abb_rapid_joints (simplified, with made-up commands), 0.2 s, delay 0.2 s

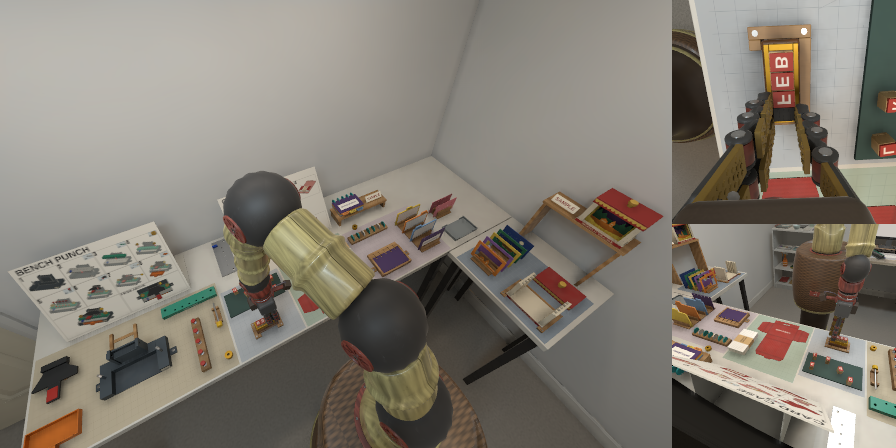R joints -18 25 38 101 -1 15 -69, 484 149 58, 3 0 -100, 100 -2 3, 19. Torso joints 320. Camera 36 151 1008, 56 -34 -76, -52 -86 0
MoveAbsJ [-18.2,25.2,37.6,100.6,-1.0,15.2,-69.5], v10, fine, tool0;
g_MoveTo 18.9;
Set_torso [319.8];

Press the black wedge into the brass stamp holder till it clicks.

MoveAbsJ [-18.3,25.5,38.2,100.5,-1.7,13.9,-68.7], v20, fine, tool0;
g_MoveTo 9.5;
Set_torso [318.7];
